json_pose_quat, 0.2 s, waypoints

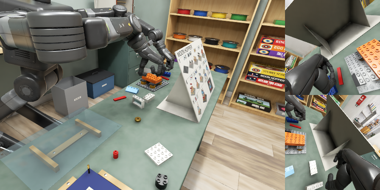R 532 -101 897, 1 -1 -100, 98 20 0, 24, tips 17 19 106, 16 74 108, 6 43 74, -10 40 66, -22 39 59. L 638 227 811, 0 -1 -100, -88 47 0, 0, tips 17 -40 106, 19 -51 108, 6 -44 71, -10 -40 63, -21 -39 57. Base. Camera 492 -760 1173, 1 87 -49, 100 3 8
{"right": {"position": [0.532, -0.101, 0.897], "rotation": [0.004, 0.632, 0.775, -0.001], "gripper": 0.024, "thumb": [0.017, 0.019, 0.106], "index": [0.016, 0.074, 0.108], "middle": [0.006, 0.043, 0.074], "ring": [-0.010, 0.040, 0.066], "little": [-0.022, 0.039, 0.059]}, "left": {"position": [0.638, 0.227, 0.811], "rotation": [0.002, 0.513, -0.858, 0.002], "gripper": 0.000, "thumb": [0.017, -0.040, 0.106], "index": [0.019, -0.051, 0.108], "middle": [0.006, -0.044, 0.071], "ring": [-0.010, -0.040, 0.063], "little": [-0.021, -0.039, 0.057]}, "base": [0.000, 0.000, 0.000]}

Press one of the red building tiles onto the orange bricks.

{"right": {"thumb": [0.016, 0.019, 0.107], "index": [0.016, 0.075, 0.108], "middle": [0.006, 0.043, 0.073], "ring": [-0.010, 0.041, 0.066], "little": [-0.021, 0.039, 0.058]}, "left": {"position": [0.638, 0.227, 0.805], "rotation": [0.001, 0.514, -0.858, 0.002], "thumb": [0.017, -0.042, 0.105], "index": [0.019, -0.049, 0.106], "middle": [0.006, -0.044, 0.069], "ring": [-0.010, -0.040, 0.062], "little": [-0.021, -0.039, 0.055]}}
